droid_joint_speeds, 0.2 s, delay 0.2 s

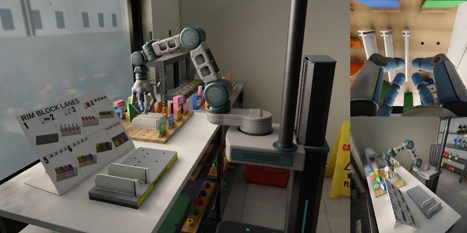R joints -2 6 18 97 -1 65 -48, 614 -21 992, 0 0 -100, 72 70 0, 26, tips 0 -23 157, 22 0 157, 0 22 158, -23 0 157. Torso joints 595. Base. Camera 5 1202 1395, 32 -89 -31, -94 -33 -4

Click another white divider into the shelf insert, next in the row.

[0.00, 0.00, 0.02, 0.01, 0.00, -0.04, 0.00, 0.83, 0.000, 0.000, 0.000, 0.000, 0.000, 0.000, 0.000, 0.000, 0.000, 0.000, 0.000, 0.000, 0.000, 0.000, 0.000, 0.00]
